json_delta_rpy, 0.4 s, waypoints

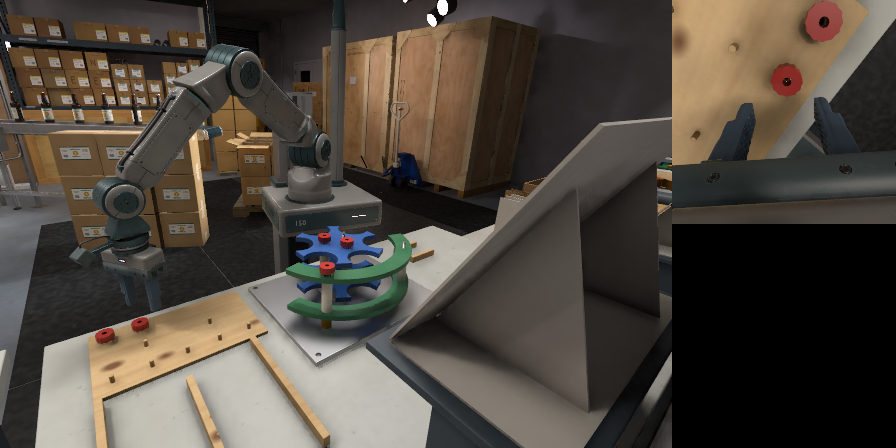R 399 -476 62, 0 1 -100, -65 -76 0, 52. Base. Camera 1098 -338 470, -86 36 -36, 38 93 2

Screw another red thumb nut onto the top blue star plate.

{"arm": {"position": {"x": -0.8, "y": -12.6, "z": -18.0}, "rotation": {"roll": -0.5, "pitch": -0.5, "yaw": 4.0}}, "base": {"forward": -0.1, "left": 0.0, "turn_left": 0.0}}
